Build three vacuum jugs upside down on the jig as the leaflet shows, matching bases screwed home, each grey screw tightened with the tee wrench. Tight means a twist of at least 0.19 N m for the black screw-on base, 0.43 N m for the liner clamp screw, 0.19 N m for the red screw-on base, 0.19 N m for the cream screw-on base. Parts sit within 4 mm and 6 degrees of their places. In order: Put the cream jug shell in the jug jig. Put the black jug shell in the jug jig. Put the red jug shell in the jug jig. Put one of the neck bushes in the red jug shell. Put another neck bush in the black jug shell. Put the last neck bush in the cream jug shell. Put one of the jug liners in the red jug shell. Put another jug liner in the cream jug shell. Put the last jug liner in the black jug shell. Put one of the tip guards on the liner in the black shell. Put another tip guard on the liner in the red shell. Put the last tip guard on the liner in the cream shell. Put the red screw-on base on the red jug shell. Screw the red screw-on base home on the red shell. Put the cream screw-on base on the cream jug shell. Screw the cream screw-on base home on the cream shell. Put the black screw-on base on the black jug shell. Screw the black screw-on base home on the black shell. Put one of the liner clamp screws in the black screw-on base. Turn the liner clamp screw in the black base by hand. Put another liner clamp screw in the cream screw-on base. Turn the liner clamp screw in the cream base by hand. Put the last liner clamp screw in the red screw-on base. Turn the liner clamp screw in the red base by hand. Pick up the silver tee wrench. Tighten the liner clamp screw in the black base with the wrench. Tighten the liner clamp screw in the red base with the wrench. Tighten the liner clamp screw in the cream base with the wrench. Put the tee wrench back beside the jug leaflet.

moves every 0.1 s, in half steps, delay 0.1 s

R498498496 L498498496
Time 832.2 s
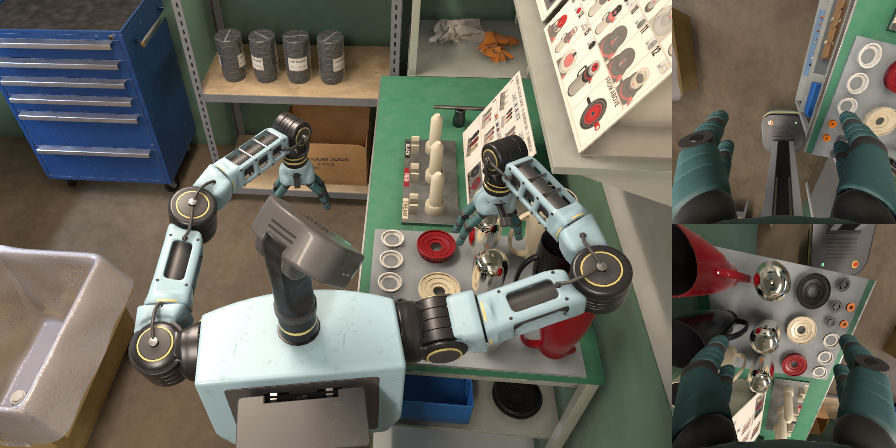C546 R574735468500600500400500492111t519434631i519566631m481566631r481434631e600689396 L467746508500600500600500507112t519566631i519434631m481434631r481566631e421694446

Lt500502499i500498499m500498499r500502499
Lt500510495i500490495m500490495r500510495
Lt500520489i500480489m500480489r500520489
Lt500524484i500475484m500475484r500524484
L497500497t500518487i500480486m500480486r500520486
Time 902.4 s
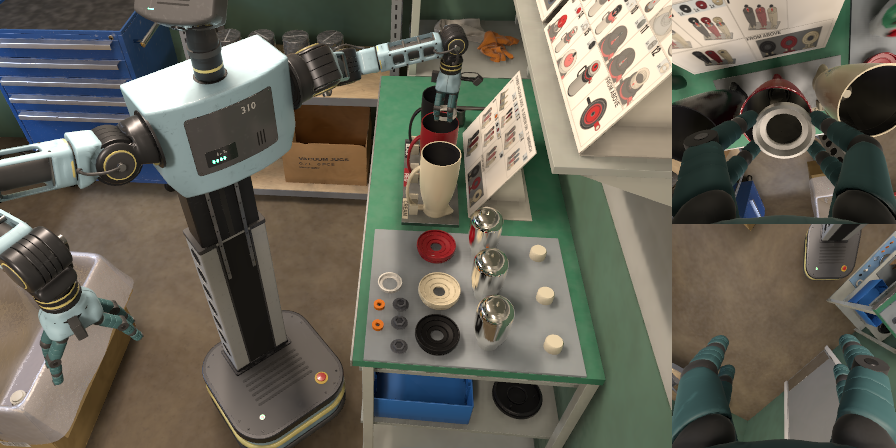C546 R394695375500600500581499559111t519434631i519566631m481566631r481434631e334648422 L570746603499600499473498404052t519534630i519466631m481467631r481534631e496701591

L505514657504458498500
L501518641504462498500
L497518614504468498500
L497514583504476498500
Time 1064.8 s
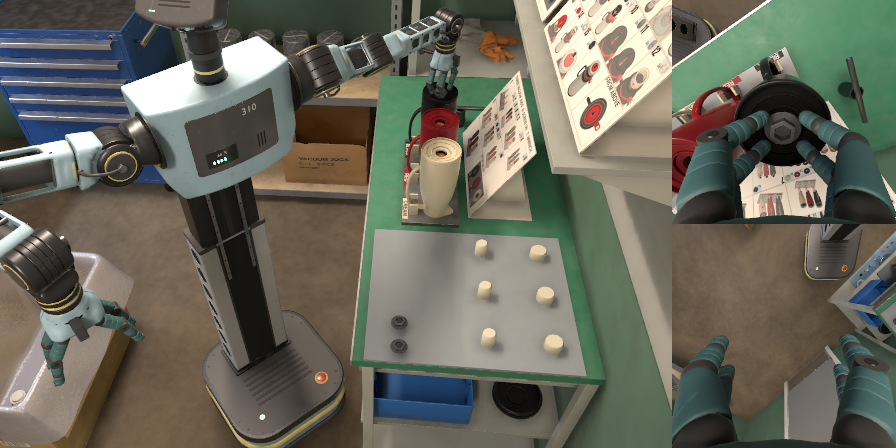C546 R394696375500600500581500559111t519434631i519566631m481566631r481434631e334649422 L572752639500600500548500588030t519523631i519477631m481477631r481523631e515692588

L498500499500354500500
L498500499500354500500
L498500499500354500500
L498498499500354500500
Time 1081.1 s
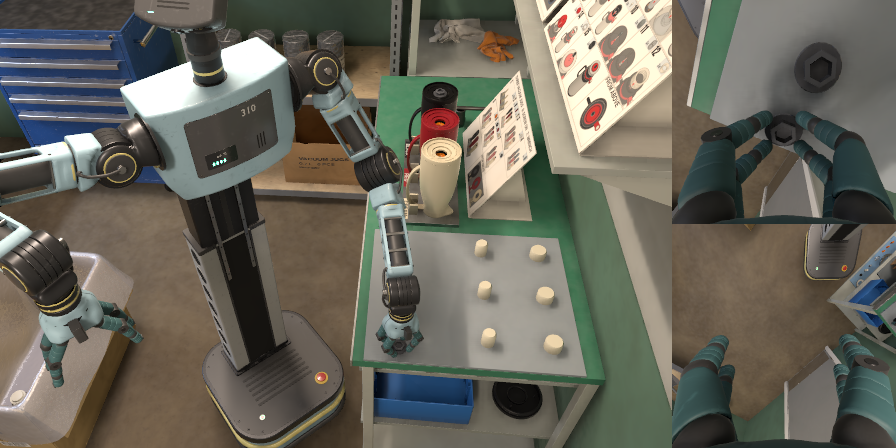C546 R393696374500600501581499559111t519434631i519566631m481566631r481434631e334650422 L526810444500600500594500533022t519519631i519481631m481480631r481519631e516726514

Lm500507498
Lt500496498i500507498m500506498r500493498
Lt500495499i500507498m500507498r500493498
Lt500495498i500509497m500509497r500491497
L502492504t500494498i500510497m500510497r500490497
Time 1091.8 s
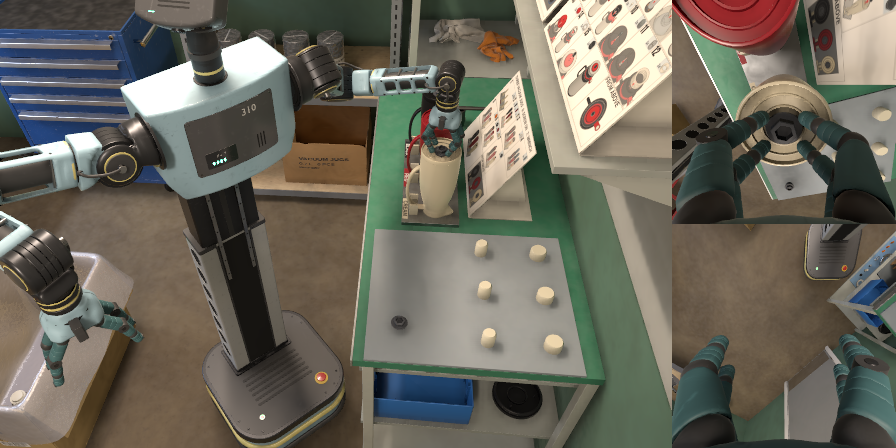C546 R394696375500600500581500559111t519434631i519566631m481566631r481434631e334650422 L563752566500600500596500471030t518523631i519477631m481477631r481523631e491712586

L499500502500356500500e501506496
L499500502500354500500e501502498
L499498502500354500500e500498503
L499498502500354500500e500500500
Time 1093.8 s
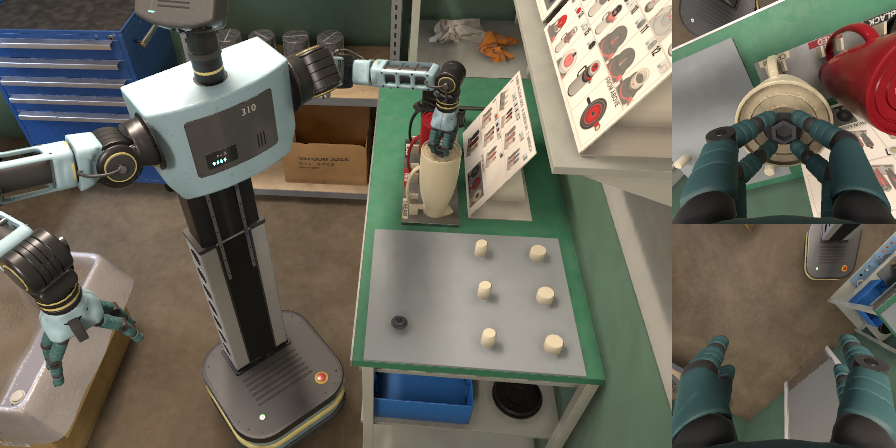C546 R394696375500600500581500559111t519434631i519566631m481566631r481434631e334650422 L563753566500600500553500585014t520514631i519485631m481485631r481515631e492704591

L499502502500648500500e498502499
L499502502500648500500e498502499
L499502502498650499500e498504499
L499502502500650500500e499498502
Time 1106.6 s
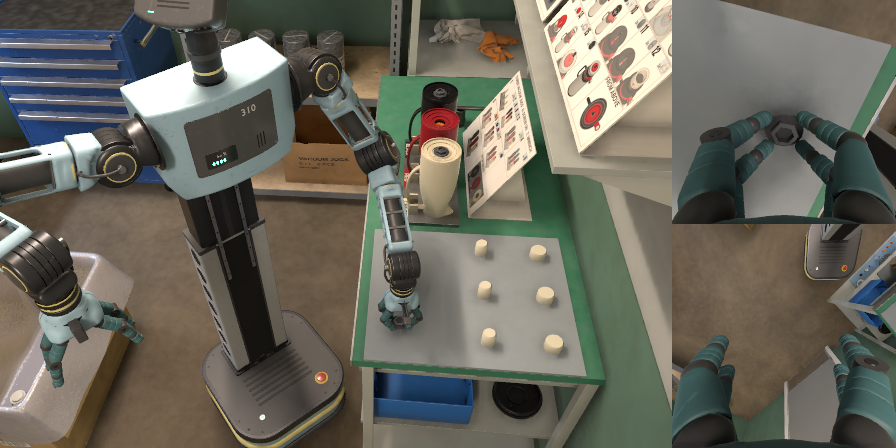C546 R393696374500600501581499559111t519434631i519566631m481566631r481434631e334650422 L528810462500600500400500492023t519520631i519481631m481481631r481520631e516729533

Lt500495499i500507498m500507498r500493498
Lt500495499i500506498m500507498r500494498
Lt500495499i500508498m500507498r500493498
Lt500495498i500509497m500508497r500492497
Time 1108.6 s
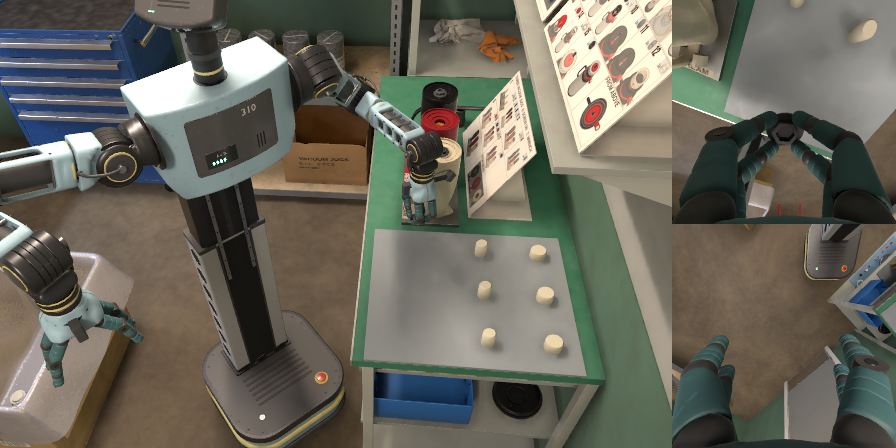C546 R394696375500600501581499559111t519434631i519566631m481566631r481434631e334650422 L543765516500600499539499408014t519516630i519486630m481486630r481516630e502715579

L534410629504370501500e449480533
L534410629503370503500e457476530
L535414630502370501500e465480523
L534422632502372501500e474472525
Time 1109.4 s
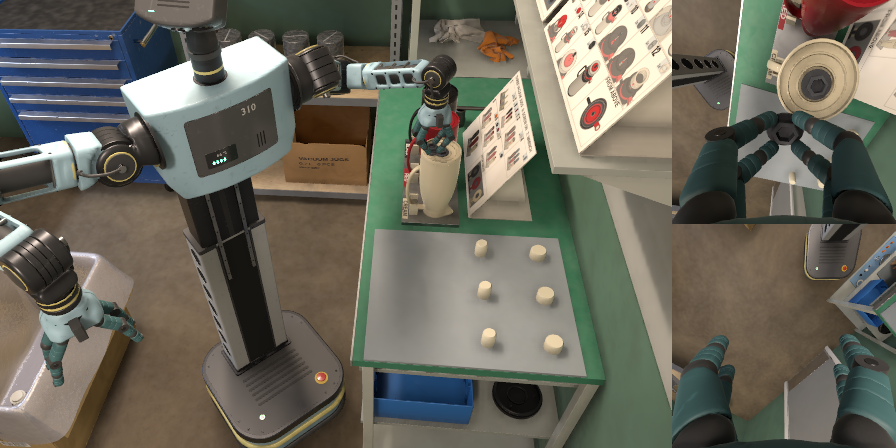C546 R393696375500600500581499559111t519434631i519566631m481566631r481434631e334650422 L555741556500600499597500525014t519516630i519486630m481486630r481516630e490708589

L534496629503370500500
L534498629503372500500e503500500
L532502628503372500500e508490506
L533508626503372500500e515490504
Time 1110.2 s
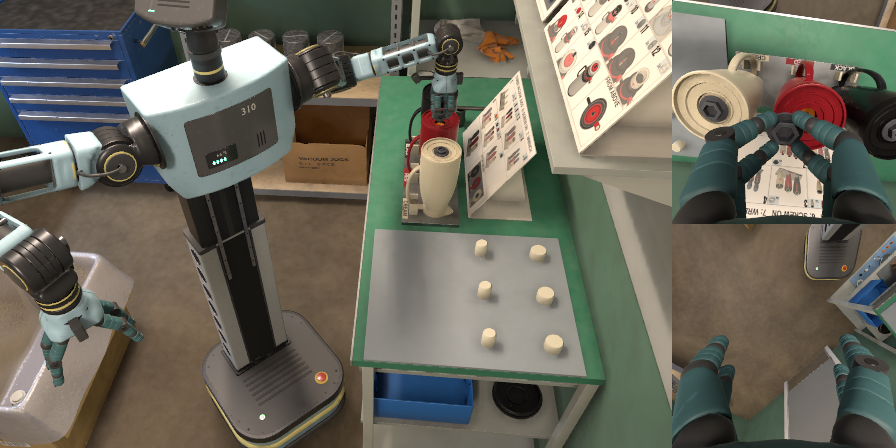C546 R394696375500600500581499559111t519434631i519566631m481566631r481434631e334650422 L566743595499600499493501600014t519516630i519486630m481486630r481516630e492707589

L510530545503454500500
L502516525
L500506510501488498500
L499502504501496498500t499496498i500508497m500507497r500492497
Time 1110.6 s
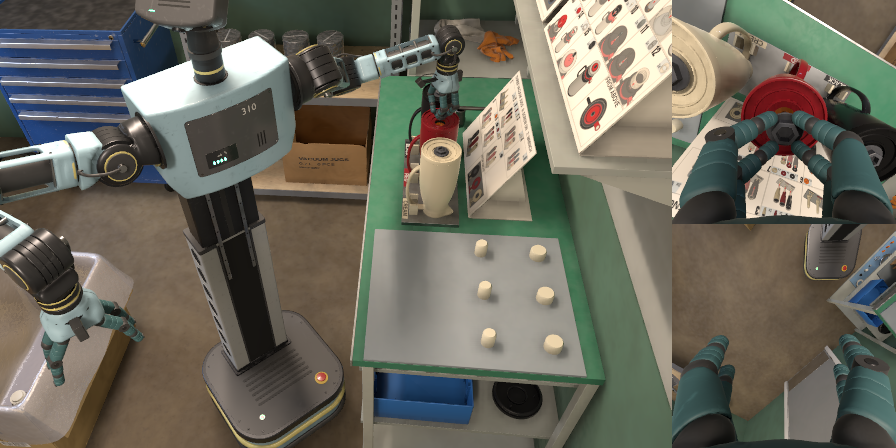C546 R394696375500600500581500559111t519434631i519566631m481566631r481434631e334650422 L568748603499600500468500595014t519516630i519486630m481486630r481516630e494707588

L499500502
Lt499496499
hold
hold
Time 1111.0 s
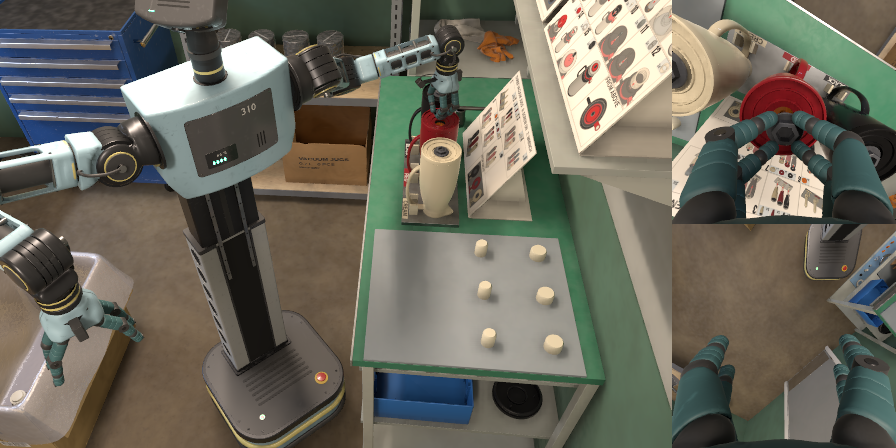C546 R394696375500600500581500559111t519434631i519566631m481566631r481434631e334650422 L568748603500600500467500594014t519516630i519486630m481486630r481516630e494707588

hold
L498500499
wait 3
L498508499
L498518496
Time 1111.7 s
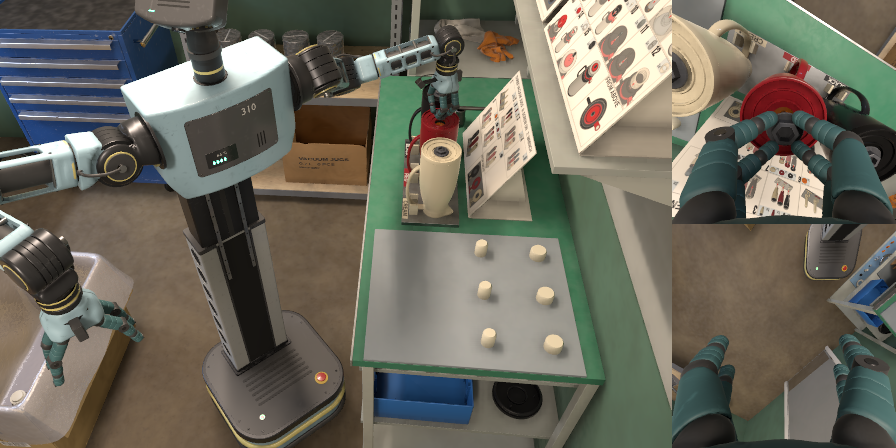C546 R394696375500600500581500559111t519434631i519566631m481566631r481434631e334650422 L568748603500600500467500594014t519516630i519486630m481486629r481516630e494708588

L498526496
L500526497
L500518500500504500500
L500510500500514500500
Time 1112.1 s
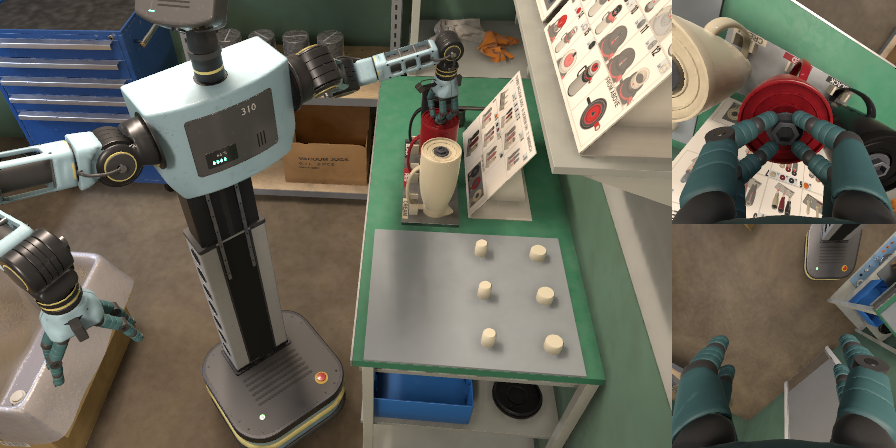C546 R394696375500600500581500559111t519434631i519566631m481566631r481434631e334650422 L568752602500600500467500594014t519516630i519486630m481486629r481516630e494709588

L498504499500550500500
L497504500498590499500t499495498i500510496m500509497r500491497
L497504500498620499500t499494498i500511496m500511496r500489496
L497504500498634499500t499492497i500513495m500512495r500487495e488472521
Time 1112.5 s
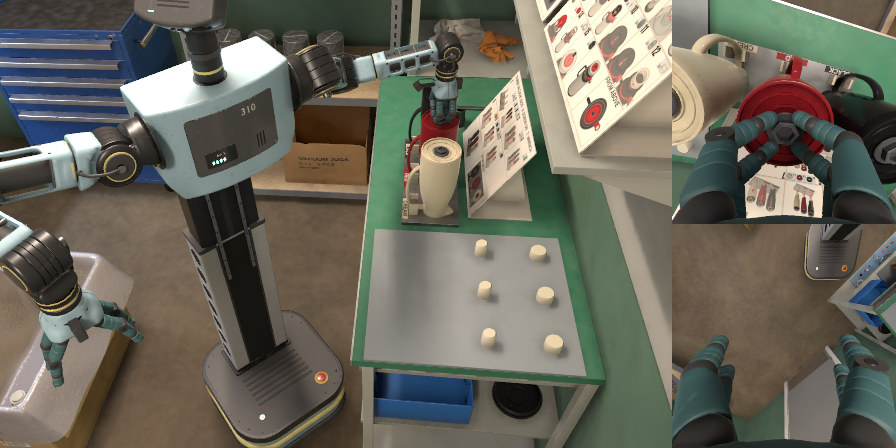C546 R393696375500600500581499559111t519434631i519566631m481566631r481434631e334650422 L567752602500600500496500600014t519516630i519486630m481486630r481516630e493707589

L497504500500640500500
L496504502500642500500e494488508
L496504502500642500500
L496504502500640500500e497506497
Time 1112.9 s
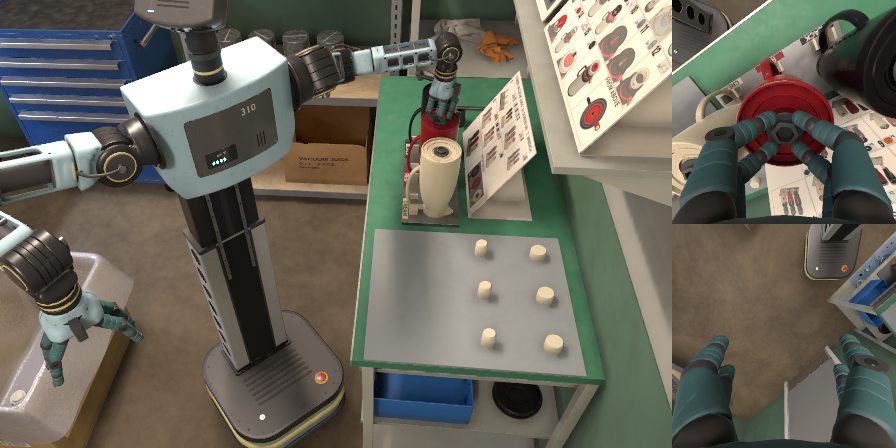C546 R393696375500600500581500559111t519434631i519566631m481566631r481434631e334650422 L567753602500600500567500574014t519516630i519486630m481486630r481516630e492702592

L497504503500640500500
L497504503499640502500e500508497
L497504503499642502500
L497504503499642502500e498502499
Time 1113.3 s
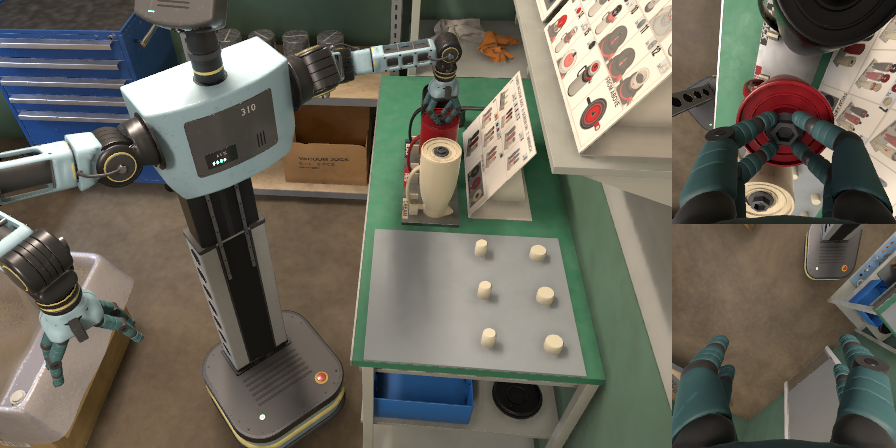C546 R393696375500600500581499559111t519434631i519566631m481566631r481434631e334650422 L567753602500600500600500506014t519516630i519486630m481486630r481516630e491702592

L497504503500642500500e497500500
L497504503500642500500e500506497
L500504503500642500500e501502498
L500504503499642502500e503502497
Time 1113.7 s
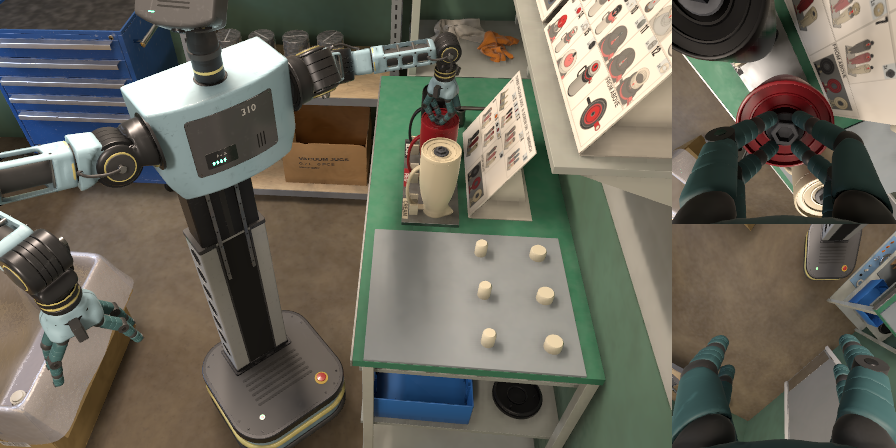C546 R393696375500600500581500559111t519434631i519566631m481566631r481434631e334650422 L567753602500600501575500434014t519516630i519486630m481486630r481516630e491702592

L500504503499640502500e503500500
L500504503499640502500e501502498
L500504503500640500500e500500500
L500504503500642500500e501502498
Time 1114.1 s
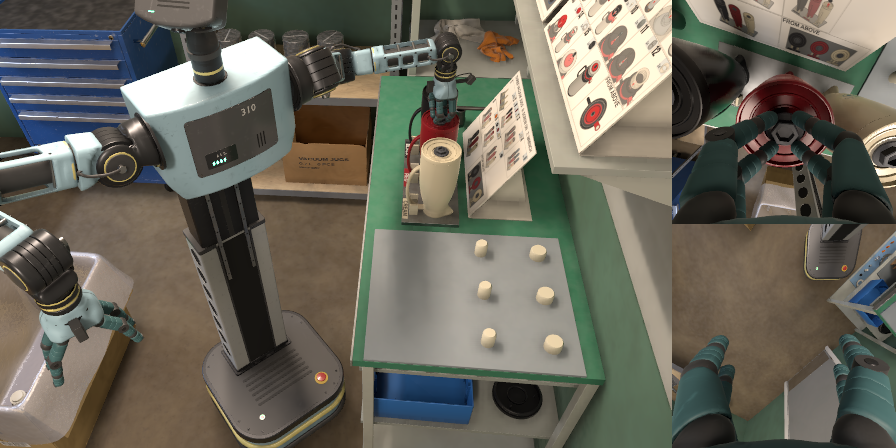C546 R393696375500600500581499559111t519434631i519566631m481566631r481434631e334650422 L567753603500600500507500400014t519516630i519486630m481486630r481516630e492702592

L500504503500642500500e501500498
L500504503500642500500
L500504503500642500500
L500504503502634501500e500482510
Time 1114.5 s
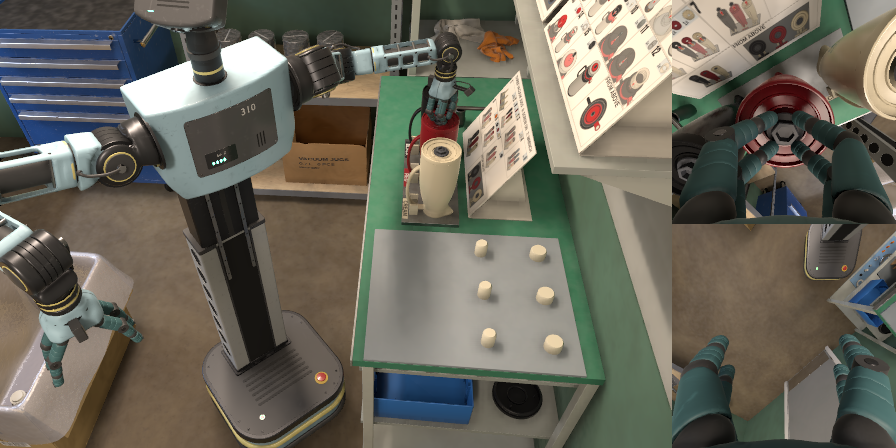C546 R393696375500600500581499559111t519434631i519566631m481566631r481434631e334650422 L567753603501600500435500424014t519516630i519486630m481486630r481516630e492702592

L499504502502598501500
hold
hold
L500504503499508502500
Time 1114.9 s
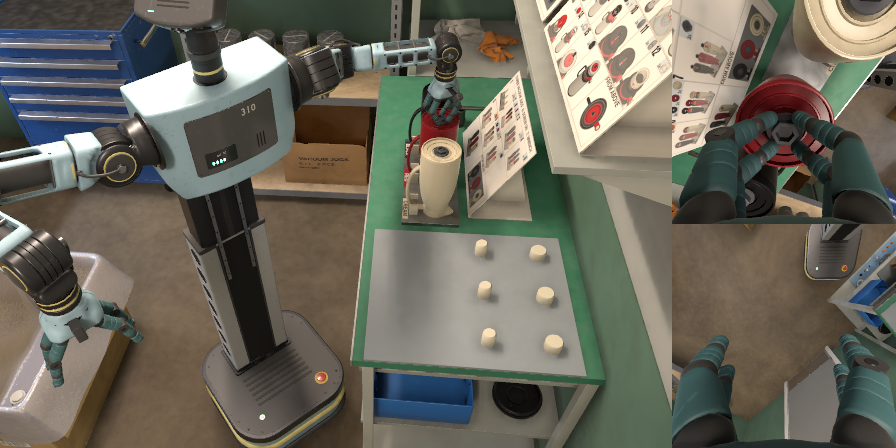C546 R393696375500600500581499559111t519434631i519566631m481566631r481434631e334650422 L567753603501600500406501465014t519515630i519486630m481486630r481516630e491699594

hold
hold
L499504502
L500500503500500500500
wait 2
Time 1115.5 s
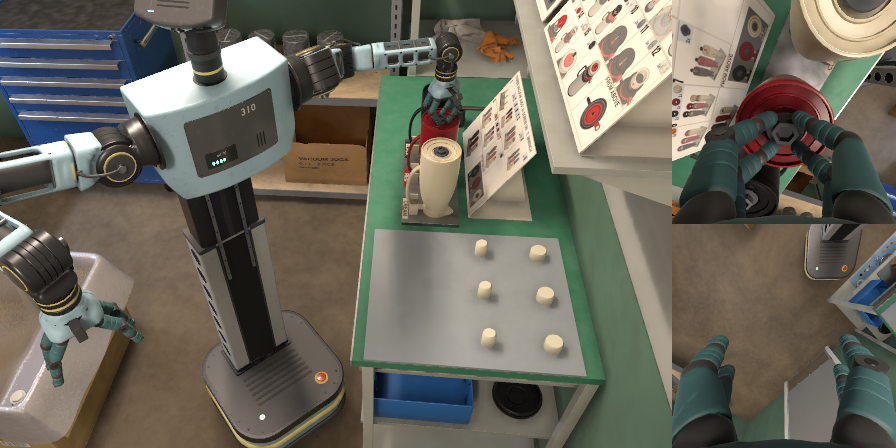C546 R393696375500600500581499559111t519434631i519566631m481566631r481434631e334650422 L568753603500600500406500467014t519516630i519486630m481486630r481516630e492699594

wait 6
Lt499494498i500511496m500510496r500489496
L497502500502498501500t499499500i500504499m500503499r500496499
L497502500502496501500t499505501i500495501m500494501r500504501
L497502500502488501500t499507501i500492501m500491501r500507501
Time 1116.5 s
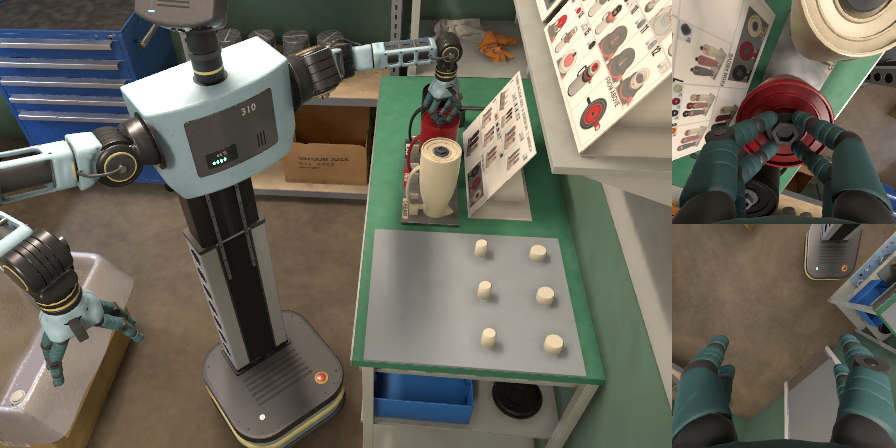C546 R393696375500600500581500559111t519434631i519566631m481566631r481434631e334650422 L567753603500600500406500467014t519516630i519486630m481486630r481516630e492699594

L499502502500452500500t499508501i500491501m500490501r500508501
L500502500500410500500i500491501m500493501
L500498500500378500500t500501501m500497501r500502501e503530484
L500496500500362500500i500498500
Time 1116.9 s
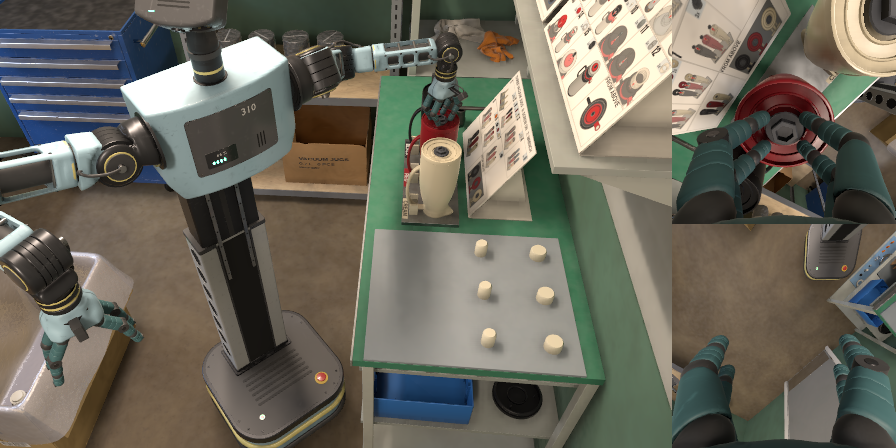C546 R394696375500600500581500559111t519434631i519566631m481566631r481434631e334650422 L567753603500600500420500440031t518524631i519477631m481477631r481523631e492700593

L498496499500358500500i500501500m500501500r500499500e505538475
L498498499500356500500i500502500m500501500
L498498499500356500500e507538472
L498498499502354501500e507528479
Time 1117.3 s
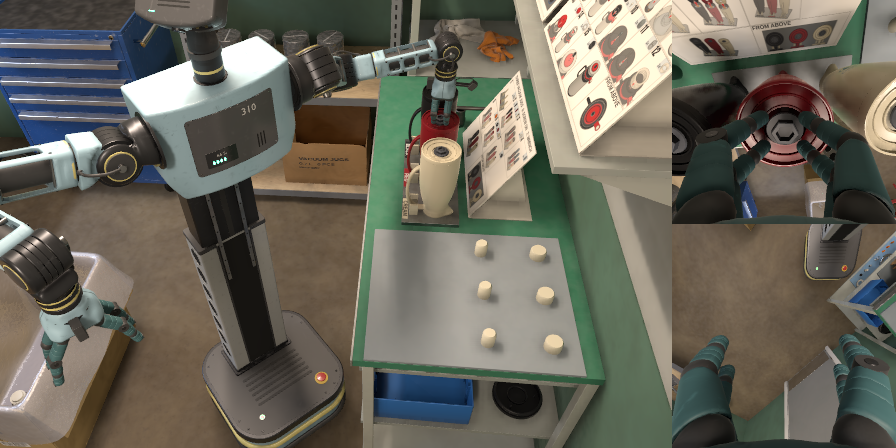C546 R394696375500600500581500559111t519434631i519566631m481566631r481434631e334650422 L567753603500600499486499401030t518523632i519476631m481477631r481522631e493706590

L498498499502356501500
L500498500502356501500e501506496
L499498502500356500500
L499498502500356500500e499498502
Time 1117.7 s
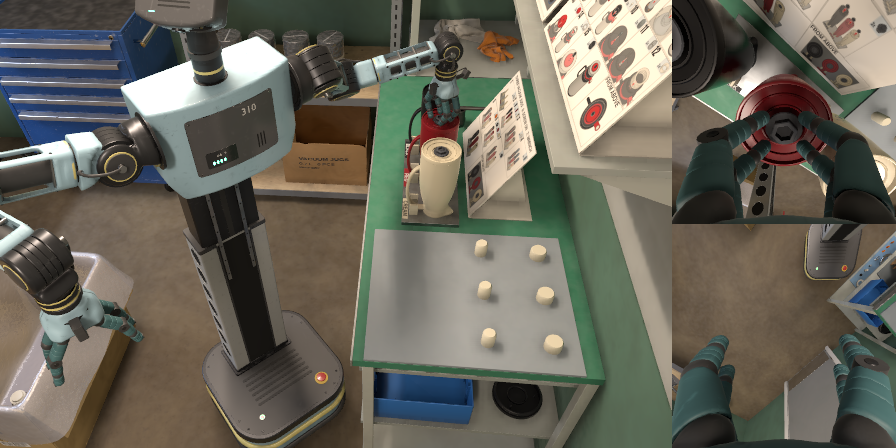C546 R394696375500600500581500559111t519434631i519566631m481566631r481434631e334650422 L567752602500600500562500421029t518523632i519477631m481477631r481522631e494710587

L497498500500354500500e499498502
L498500499502354501500e497496503
L500500500502356501500e500496503
L500500500500356500500e500496503
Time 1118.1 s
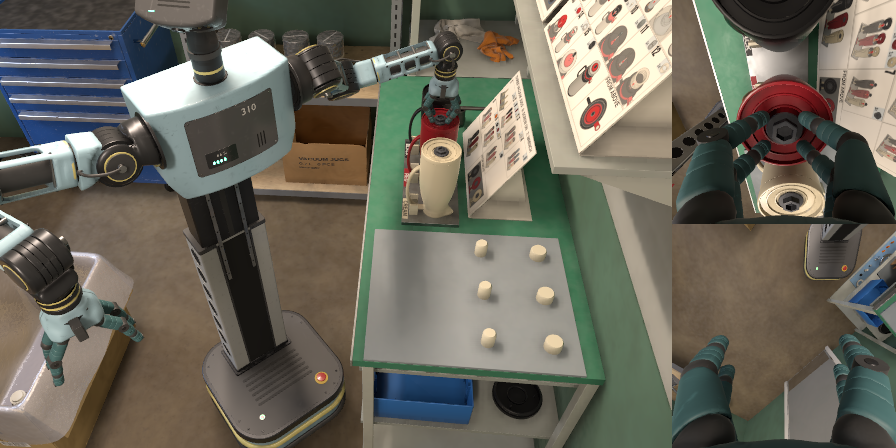C546 R394696375500600500581500559111t519434631i519566631m481566631r481434631e334650422 L567752602500600500600500491029t518523632i519477631m481477631r481522631e493710587

L500500500500356500500e500500500
L499500502500354500500e499498502
L499500502500356500500e501502498
L499498502500356500500e501500498
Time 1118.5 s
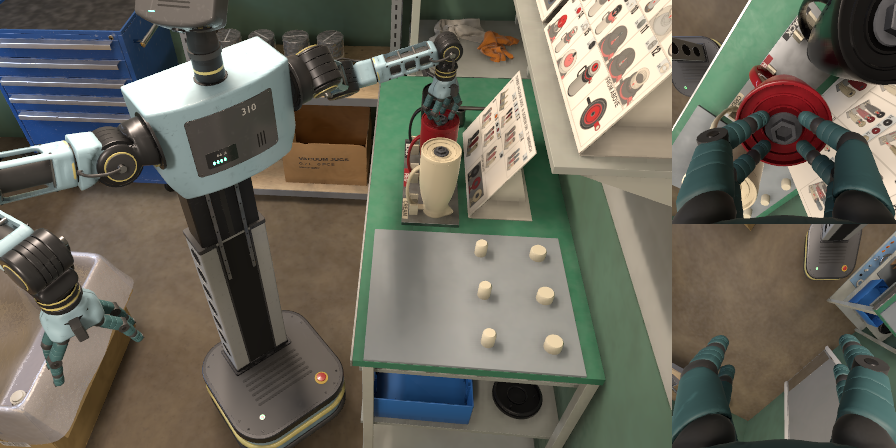C546 R394696375500600500581500559111t519434631i519566631m481566631r481434631e334650422 L567752602500600500576500565029t518523632i519477631m481477631r481522631e493710587

L498500499500356500500e500500500
L498500499500354500500e501502498
L500500500500354500500e502500501
L499500502500356500500e503502497
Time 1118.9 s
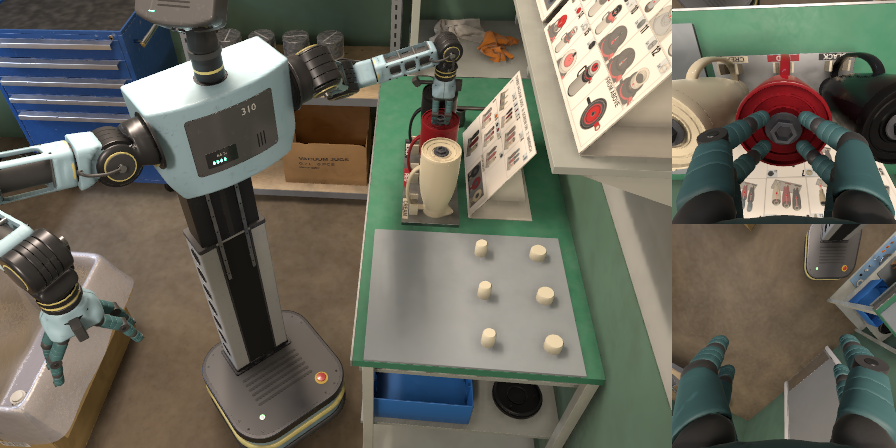C546 R394696375500600500581500559111t519434631i519566631m481566631r481434631e334650422 L567752602500600500505500600029t518523632i519477631m481477631r481522631e493710587

L499498502500356500500e501500498
L499500502500362500500t500494500i500505500m500505500r500495500e501502498
L500502500498398499500
L500502500498440499500t500493500i500505500m500505500r500495500
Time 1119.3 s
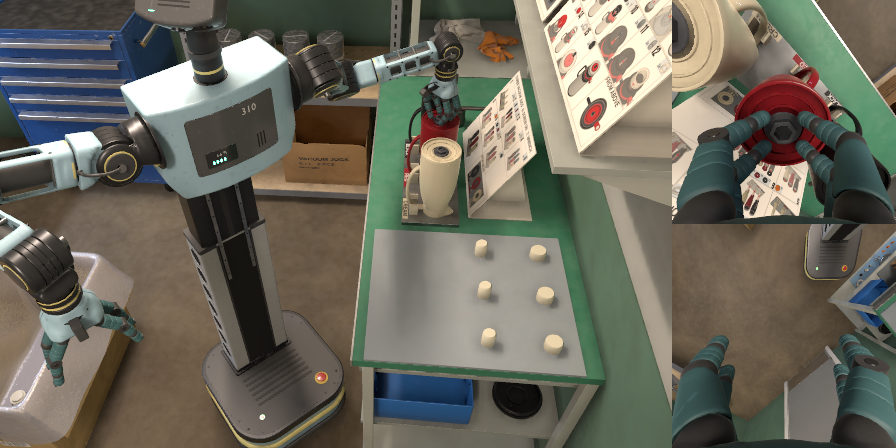C546 R394696375500600500581500559111t519434631i519566631m481566631r481434631e334650422 L567752602500600501433499574025t518520632i519479631m481479631r481520631e494710587

L500502500500474500500t500494500i500505500m500505500r500495500
L499502502500496500500t500493499i500505500m500505500r500495500
L500502500500542500500t500493499i500505500m500505500r500495500
L500502500500588500500t500498499i500501500m500503500r500495500
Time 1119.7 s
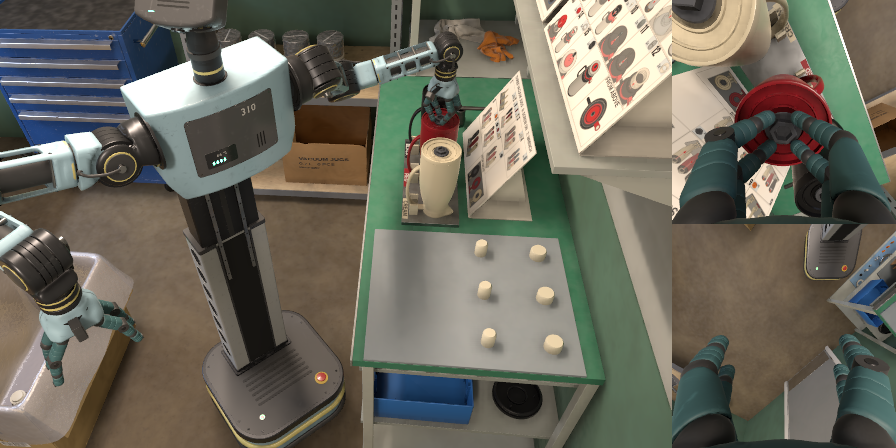C546 R393696375500600500581500559111t519434631i519566631m481566631r481434631e334650422 L567752602500600500422500562015t518514632i519483632m481484631r481515631e494711586

L500504500500626500500t500496498i500505498m500505498r500496498
L500504500500642500500t500492496i500511495m500511495r500490495
L500504500499648502500t500488495i500517493m500517493r500484493
L499502502499650502500t499487495i500518493m500517493r500483493e495468519
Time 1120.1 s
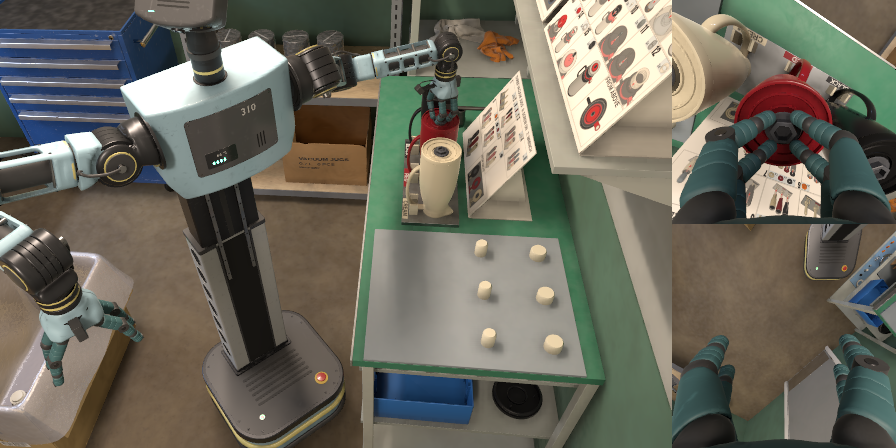C546 R393696375500600500581500559111t519434631i519566631m481566631r481434631e334650422 L567752602500600500475500597014t519514631i519484631m481485631r481514631e492706590

L497502500500650500500e497484510
L497502500500650500500e496492505
L498502499500650500500t499488495e497500500
L499502502500650500500e499498502
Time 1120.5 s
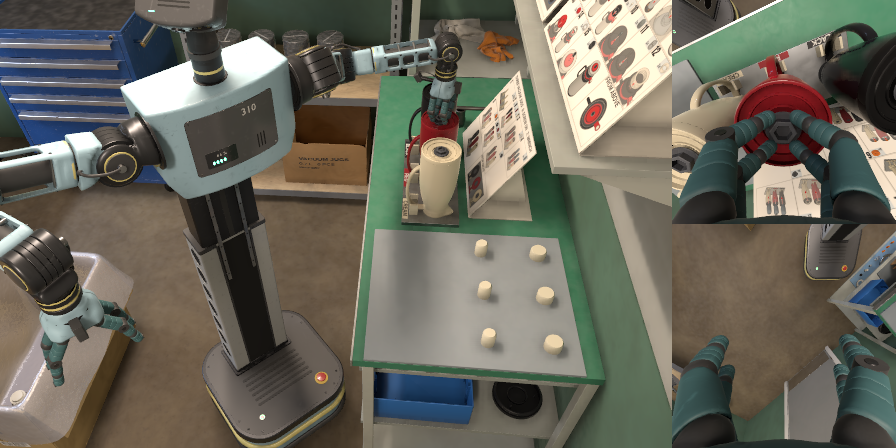C546 R394696375500600500581500559111t519434631i519566631m481566631r481434631e334650422 L567753602500600500555500584014t520513631i519483632m481485631r481514631e492702592

L499502502500650500500e500502500
L499502502500650500500e499498502
L499504502500650500500e498502499
L499504502500650500500e500504497
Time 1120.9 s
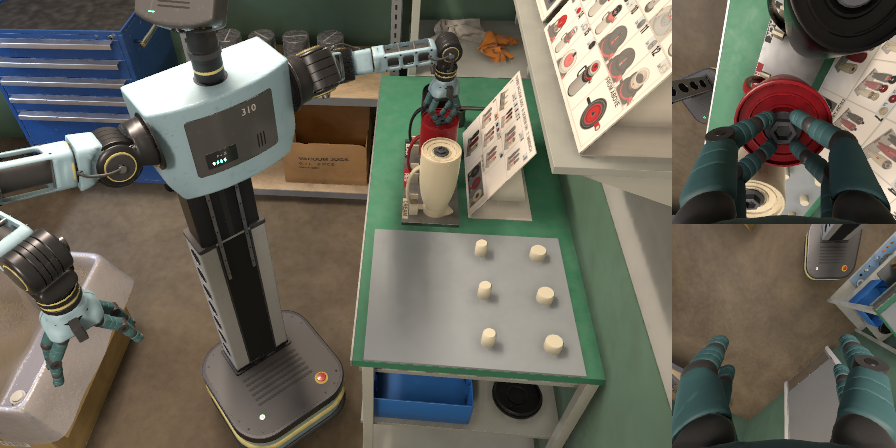C546 R394696375500600500581500559111t519434631i519566631m481566631r481434631e334650422 L567753602500600500599500515014t520513631i519483632m481485631r481514631e492702592

L499502502500650500500e498502499
L499502502500650500500e500504497
L499502502500650500500e500500500
L499502502500648500500e500502500
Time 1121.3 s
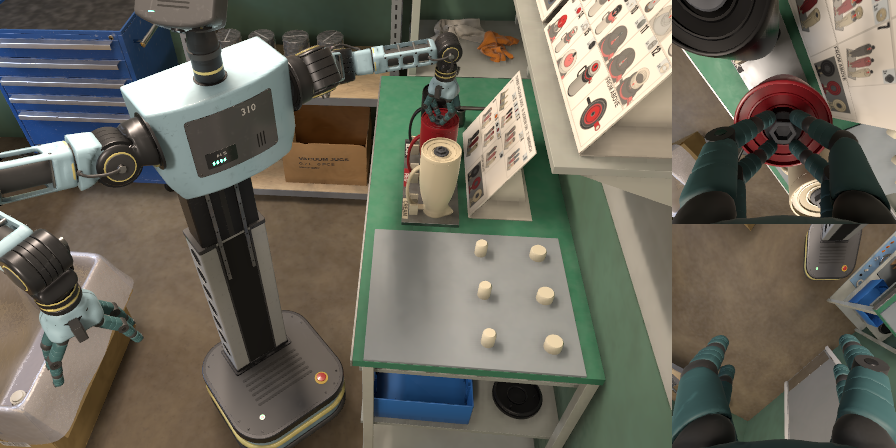C546 R393696375500600500581500559111t519434631i519566631m481566631r481434631e334650422 L567753602500600500578500437014t520513631i519483632m481485631r481514631e492702592

L499502502500648500500e499498502
L499502502500648500500e500500500
L499502502500648500500e500498500
L499502502499648502500e501500498
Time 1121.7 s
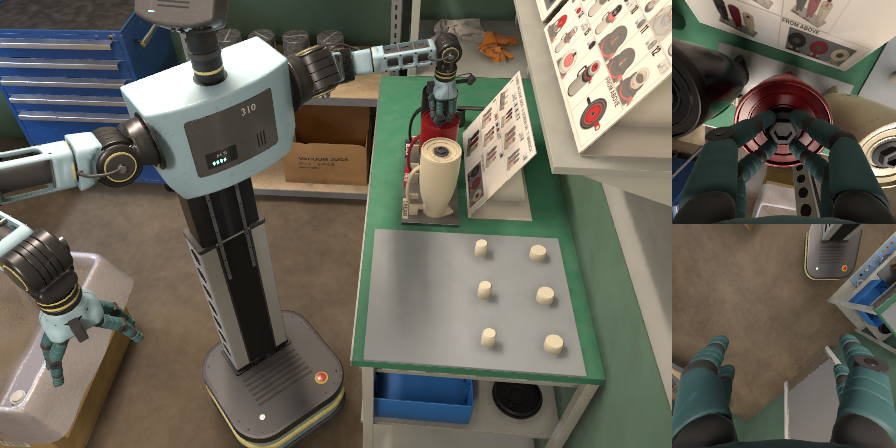C546 R393696375500600500581500559111t519434631i519566631m481566631r481434631e334650422 L567753602500600500506500400014t520513631i519483632m481485631r481514631e491702592

L499502502499650502500e502498501
L500502503500650500500
L500502503500650500500e500484510
L500502503500642500500e499492504
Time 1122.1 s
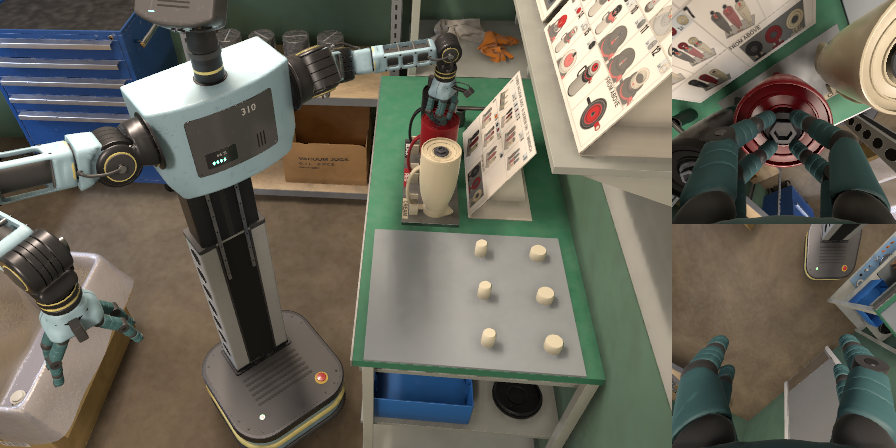C546 R393696375500600500581499559111t519434631i519566631m481566631r481434631e334650422 L567753602500600500431500428014t520513631i519484632m481485631r481514631e491702593

L502502501500602500500
L502502501500558500500
L500502500
hold
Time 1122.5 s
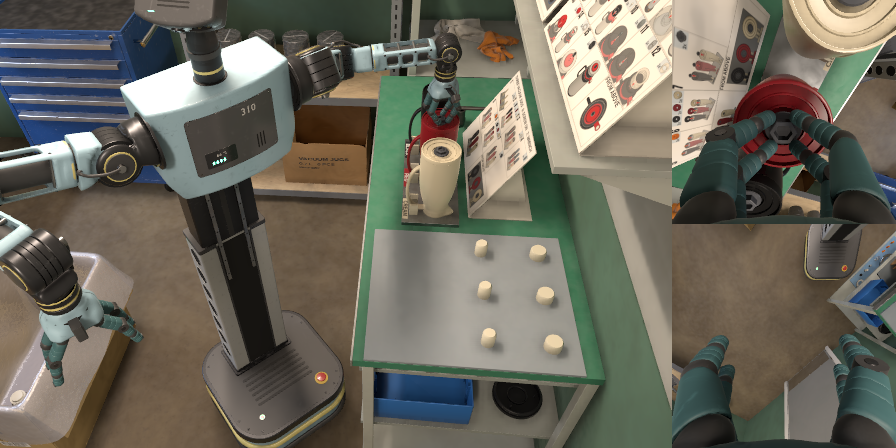C546 R393696375500600500581500559111t519434631i519566631m481566631r481434631e334650422 L567753602500600500403500474014t520513631i519484632m481485631r481513631e491700593

hold
hold
L500502500500498500500t499490496i500516493m500515494r500486494
L500500500500496500500t499498498i500508496m500506497r500495497
Lt499506500i500498499m500496500r500505500
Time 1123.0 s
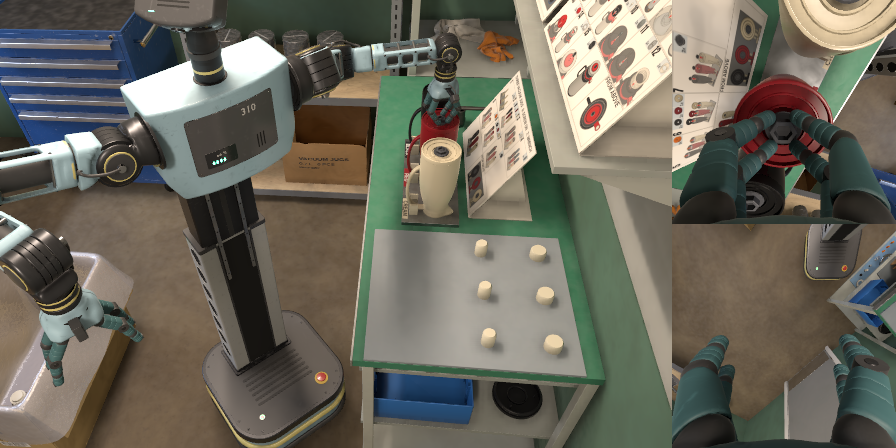C546 R393696375500600500581500559111t519434631i519566631m481566631r481434631e334650422 L567753602500600500403500476014t520513631i519483632m481485631r481514631e491700593

L500500500500488500500t499509500i500494499m500492500r500509500
L500498500500452500500t499510500i500493500m500491500r500510500e502514491
L499498502500412500500t499505500m500494500r500506500
L499498502500380500500m500498500e505532481
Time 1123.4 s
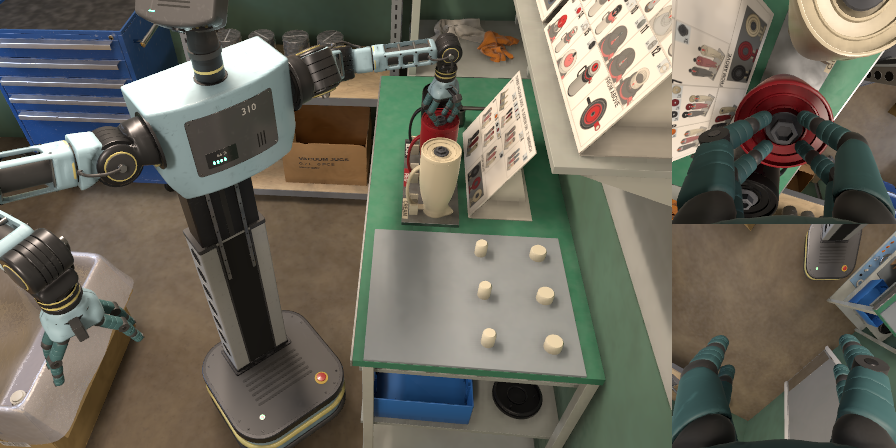C546 R394696375500600500581500559111t519434631i519566631m481566631r481434631e334650422 L567753602500600500407500462028t519522631i519479631m481478631r481522631e492701593

L499498502500366500500i500499500
L500500500500362500500e508538475
L498500499500360500500
L498500499500360500500
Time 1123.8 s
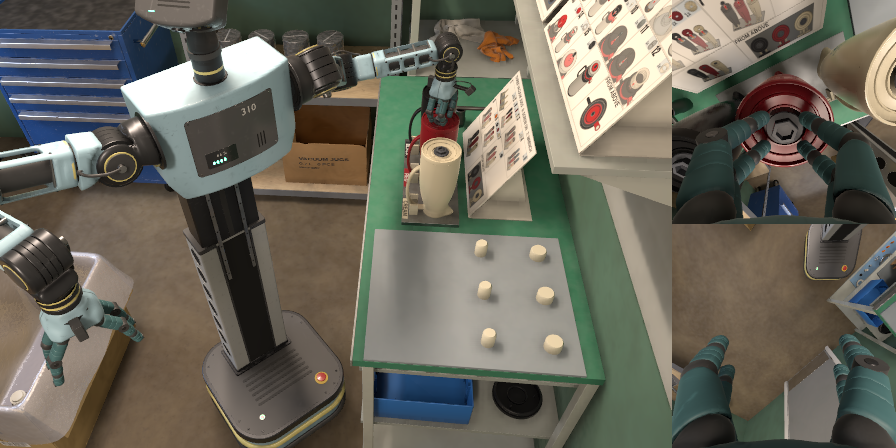C546 R394696375500600500581500559111t519434631i519566631m481566631r481434631e334650422 L567753603500600500456500410030t518523631i519477631m481477631r481523631e492706590

L498500499500360500500e506520484
L500500500502360501500e504510493
L499500502502358501500e501506496
L499498502502358501500e500500500
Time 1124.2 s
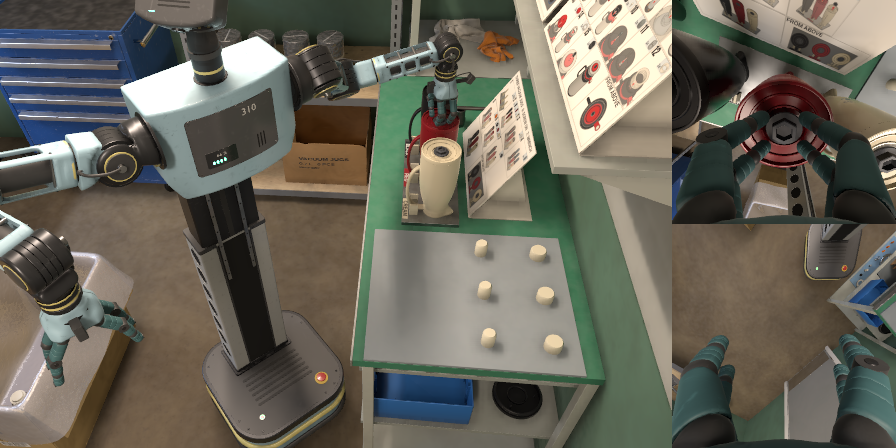C546 R394696375500600500581500559111t519434631i519566631m481566631r481434631e334650422 L567753602500600500533500405030t518523631i519477631m481477631r481523631e493710587

L500498500500360500500e498502499
L500498500500360500500e500498500
L500500500500360500500e499498502
L499500502500360500500
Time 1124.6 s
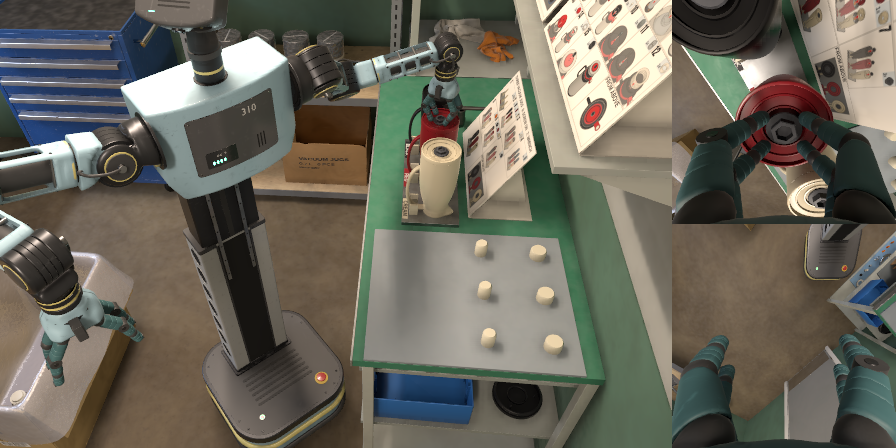C546 R394696375500600500581500559111t519434631i519566631m481566631r481434631e334650422 L567753602500600500590500456030t518523631i519477631m481477631r481523631e494710587

L499500502502360501500e499498502
L498500499502358501500e500500500
L498500499502358501500e499496502
L500500500500360500500e497494503
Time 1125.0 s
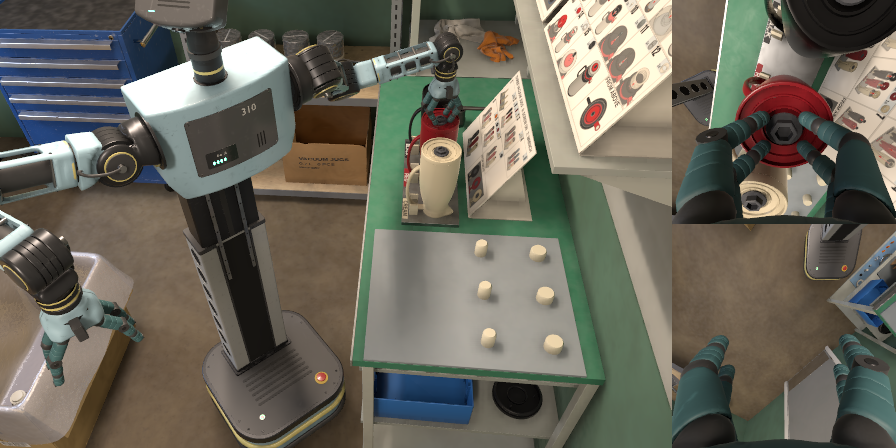C546 R394696375500600500581500559111t519434631i519566631m481566631r481434631e334650422 L567753602500600500594500533030t518523631i519477631m481477631r481523631e494710587

L499500502500360500500e499498502
L499500502500360500500e499498502
L499500502500366500500t500496500i500504500m500505500r500496500e500502500
L500500500500402500500
